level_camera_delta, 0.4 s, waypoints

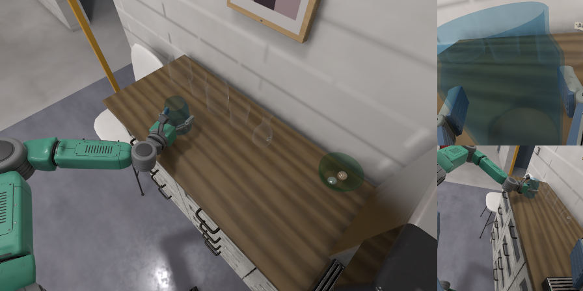R 106 345 -242, -52 21 83, 84 -6 54, 116. L -150 634 550, 38 16 91, 92 0 -39, 87. Base. Camera 698, -1 84 55, 100 1 0

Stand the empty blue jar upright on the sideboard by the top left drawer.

R500500500500500500500 L500500500500500500528 B500500500
